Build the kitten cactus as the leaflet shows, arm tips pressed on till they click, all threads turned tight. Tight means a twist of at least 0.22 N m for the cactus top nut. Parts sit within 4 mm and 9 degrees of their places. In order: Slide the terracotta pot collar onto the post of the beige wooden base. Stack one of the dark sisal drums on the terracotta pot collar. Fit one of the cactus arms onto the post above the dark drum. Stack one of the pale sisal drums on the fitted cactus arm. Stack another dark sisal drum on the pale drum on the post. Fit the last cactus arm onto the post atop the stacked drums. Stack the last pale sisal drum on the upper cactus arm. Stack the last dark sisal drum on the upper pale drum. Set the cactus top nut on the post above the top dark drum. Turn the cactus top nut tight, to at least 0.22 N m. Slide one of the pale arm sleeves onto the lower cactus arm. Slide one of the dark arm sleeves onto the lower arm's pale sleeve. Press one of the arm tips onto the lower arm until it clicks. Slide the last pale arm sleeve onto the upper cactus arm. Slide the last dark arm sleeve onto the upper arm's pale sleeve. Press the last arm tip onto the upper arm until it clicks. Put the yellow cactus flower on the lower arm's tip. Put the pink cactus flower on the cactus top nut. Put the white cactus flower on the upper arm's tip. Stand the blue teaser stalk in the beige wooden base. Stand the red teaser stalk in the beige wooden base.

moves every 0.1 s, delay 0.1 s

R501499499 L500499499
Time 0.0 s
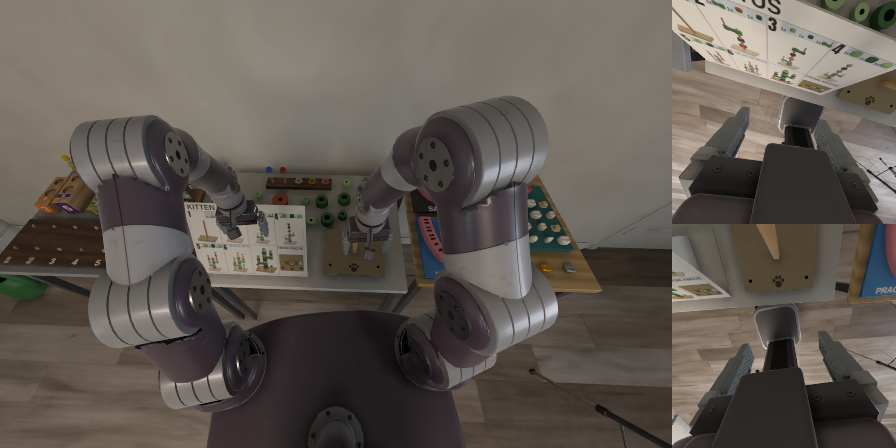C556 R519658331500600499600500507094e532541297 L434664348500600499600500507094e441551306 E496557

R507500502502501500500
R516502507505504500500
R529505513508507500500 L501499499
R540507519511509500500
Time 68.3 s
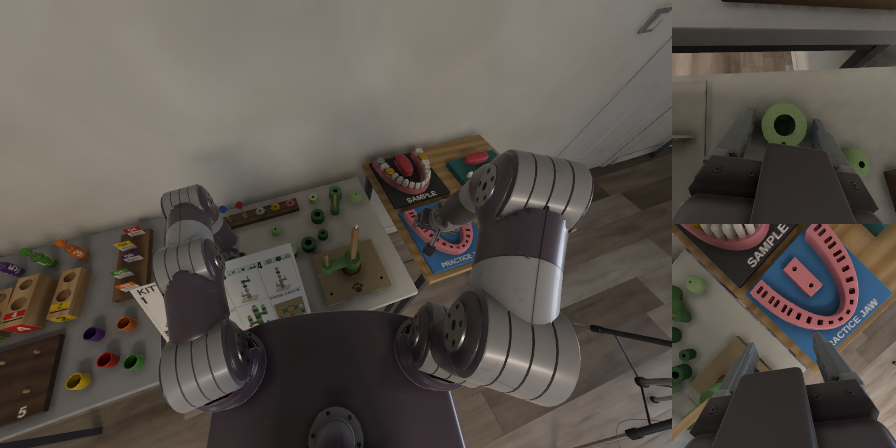C556 R572667355513591540596499471078e554556296 L374720344432573496494500600078e420610332 E496557

L500499499500500500460
L500499499500500500460
L500499500500500500460
L500499500500500500490
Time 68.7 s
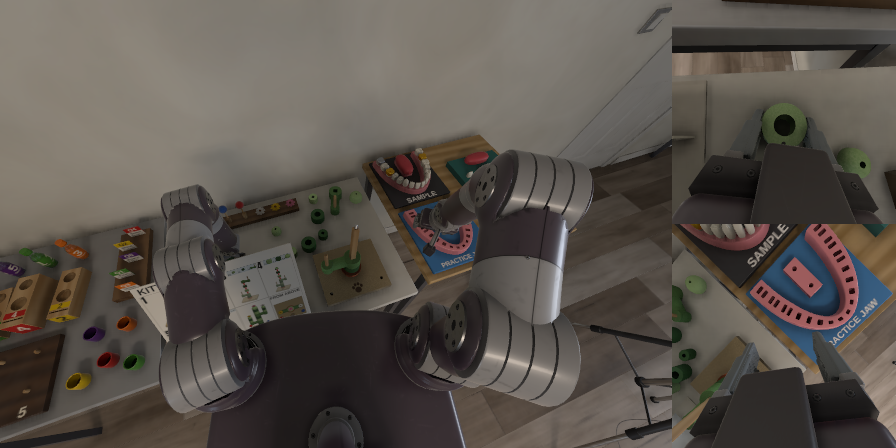C556 R572667355513591540596499471078e554556296 L374720344432573496494500600057e420610332 E496557

L500499499500500500490
L500499499500500500490
hold
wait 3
L501487500
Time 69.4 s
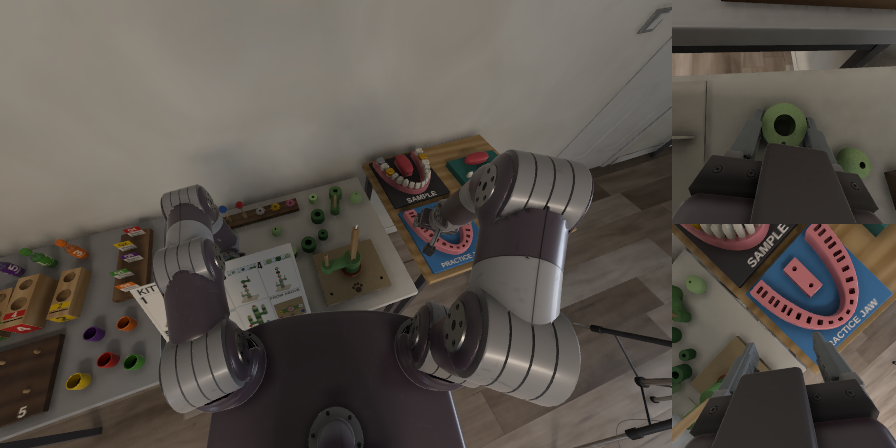C556 R572667355513591540596499471078e554556296 L374720344432573496494500600057e420610332 E496557

L502475501500501500500
L507469506500506500500
L511470511500512501500
L515475515500516501500
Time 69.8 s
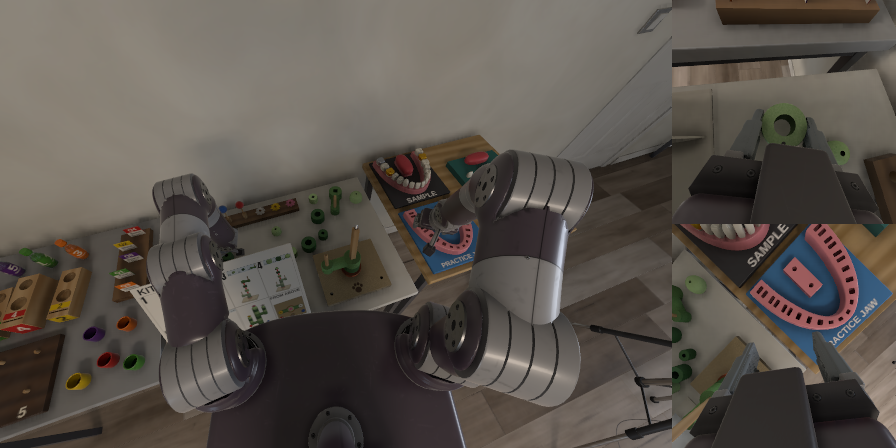C556 R572667355513591540596499471078e554556296 L376710347432573501501500600057e421601332 E496557

L517482518500518500500
L518485520500519500500
L518486520500519500500
L519485521500519500500
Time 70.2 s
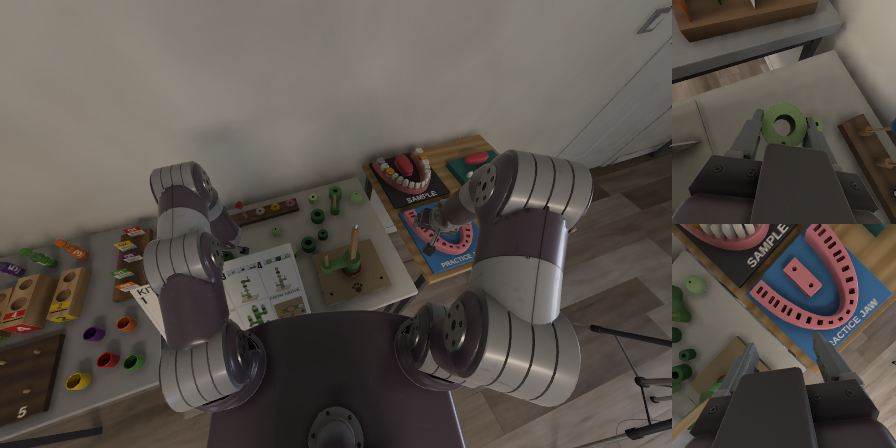C556 R572667355513591540596499471078e554556296 L383702355434573519529500596057e425593332 E496557

L520485520500518500500
L521485521500518500500
L521486521500519500500
L521485521500519500500
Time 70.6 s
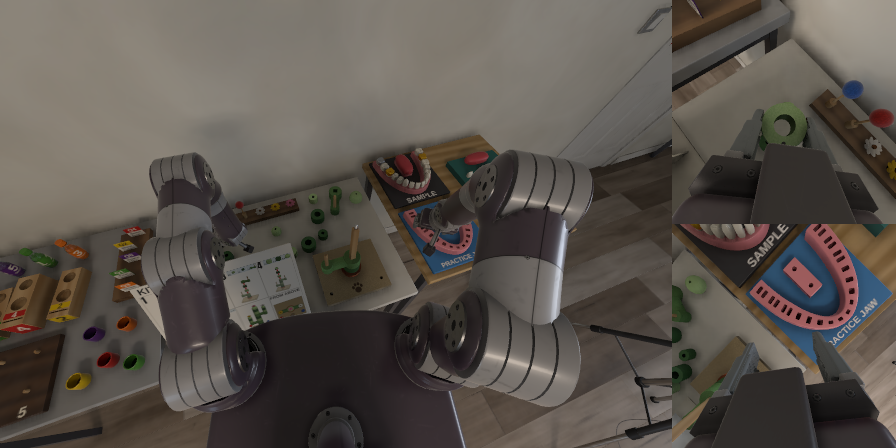C556 R572667355513591540596499471078e554556296 L392696364442573536554501584057e429586331 E496557

L521484521501519500500
L522484521501519500500
L523485521500518500500
L523484522500518500500
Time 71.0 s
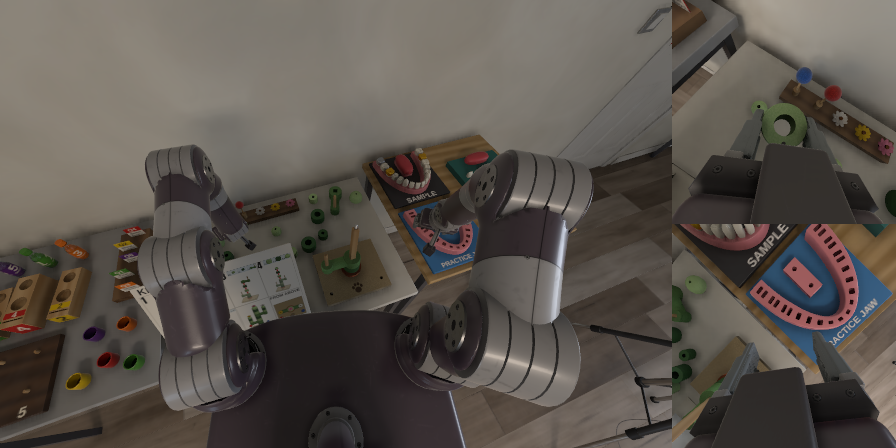C556 R572667355513591540596499471078e554556296 L402690374455573551575501566057e432581329 E496557

L523484522500519500500
L523483520500519500500
L525483519500519499500
L526482517500519499500
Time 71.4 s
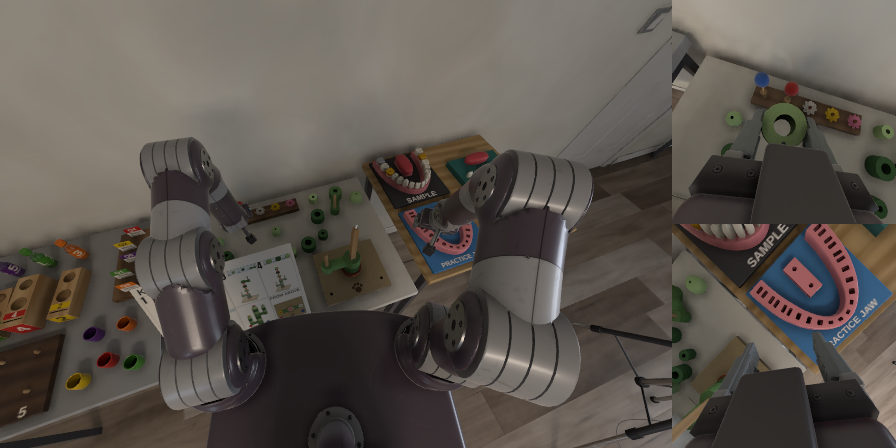C556 R572667355513591540596499471078e554556296 L412683383471573561591501542057e434575328 E496557

L526482516501519500500
L527481514501519500500
L527481511500519500500
L528481508500519500500
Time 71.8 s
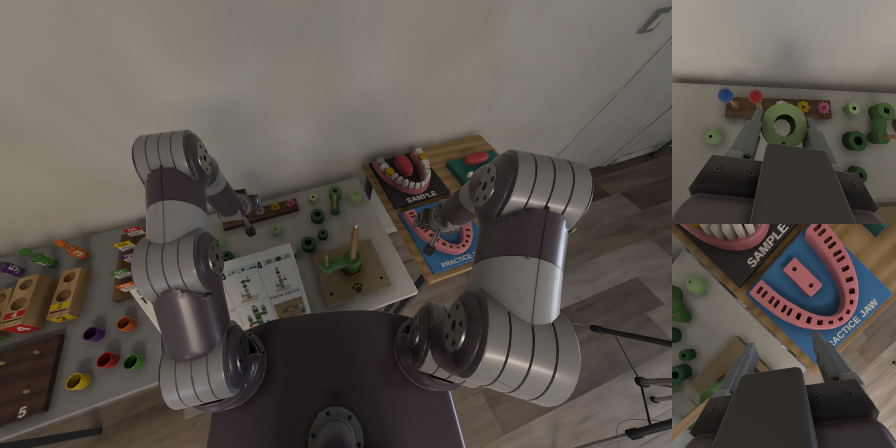C556 R572667355513591540596499471078e554556296 L424676390489573567599501515057e436570325 E496557

L529481506500519499500
L529481503500519499500
L529481501500519500500
L530481498500519500500
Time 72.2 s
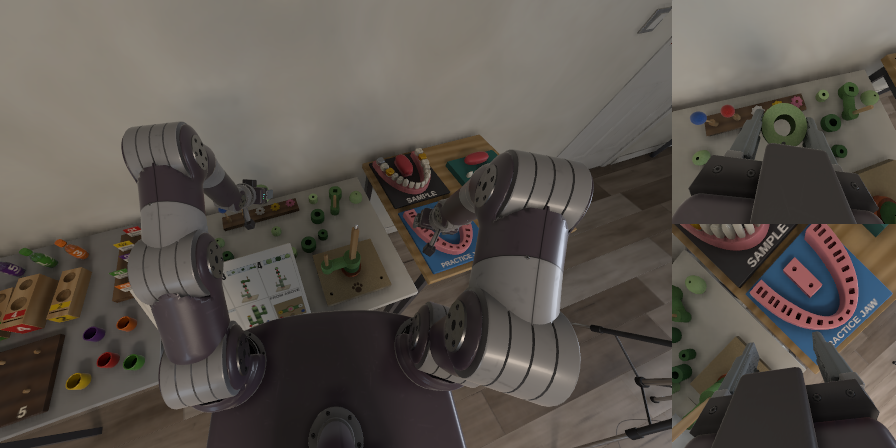C556 R572667355513591540596499471078e554556296 L437668392509573567599501486057e437564322 E496557

L530481495500519499500
L530481493500519499500
L529482491500519500500
L528482489500519500500
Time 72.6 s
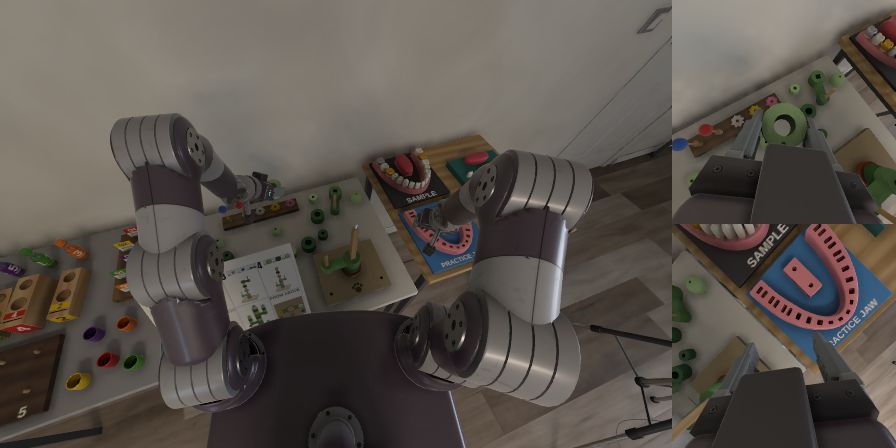C556 R572667355513591540596499471078e553556296 L450661390527573562591501459057e439559319 E496557

L528482487500519499500
L527483486500519499500
L527483485500519499500
L526484485500519499500
